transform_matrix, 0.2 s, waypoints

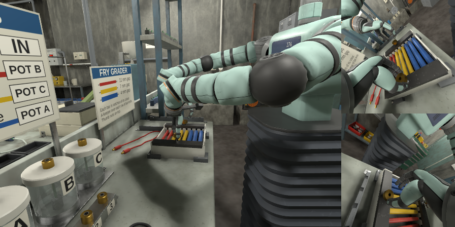R 443 -122 991, 0 0 -100, -80 60 0, 41, tips 12 13 105, 18 66 105, 3 66 105. L 476 81 974, -1 1 -100, -11 99 1, 23, tips 13 -20 104, 18 -55 105, 3 -55 105. Base. Camera 460 731 1229, 6 -96 -26, -100 -5 -4
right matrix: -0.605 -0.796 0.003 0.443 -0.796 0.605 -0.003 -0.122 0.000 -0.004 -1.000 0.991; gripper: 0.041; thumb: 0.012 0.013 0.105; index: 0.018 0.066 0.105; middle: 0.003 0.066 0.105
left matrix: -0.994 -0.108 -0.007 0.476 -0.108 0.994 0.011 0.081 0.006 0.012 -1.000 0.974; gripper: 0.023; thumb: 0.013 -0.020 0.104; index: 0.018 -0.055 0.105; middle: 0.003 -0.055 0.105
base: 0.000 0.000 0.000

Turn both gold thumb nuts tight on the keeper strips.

right matrix: -0.607 -0.795 0.003 0.442 -0.795 0.607 -0.003 -0.122 0.001 -0.004 -1.000 0.991; thumb: 0.013 0.013 0.105; index: 0.018 0.065 0.105
left matrix: -0.994 -0.109 -0.006 0.476 -0.109 0.994 0.012 0.081 0.005 0.012 -1.000 0.962; gripper: 0.008; thumb: 0.013 -0.027 0.103; index: 0.018 -0.051 0.104; middle: 0.004 -0.051 0.104
